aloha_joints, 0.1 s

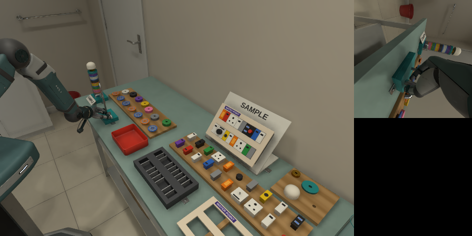R joints -83 53 109 -45 -67, 160 628 42, 62 54 -57, -65 76 0, 11, tips 16 29 125, 16 64 126, 7 44 67. Torso joints 641. Base. Camera 762 -243 718, -19 79 -58, 98 22 -1
[-1.452, 0.928, 1.900, -0.789, -1.174, 0.11, 0.016, 0.029, 0.125, 0.016, 0.064, 0.126, 0.007, 0.044, 0.067, 0.641, 0.000, 0.000, 0.000]

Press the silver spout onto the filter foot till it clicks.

[-1.453, 0.928, 1.899, -0.790, -1.174, 0.15, 0.016, 0.026, 0.125, 0.016, 0.067, 0.126, 0.007, 0.045, 0.070, 0.641, 0.000, 0.000, 0.000]
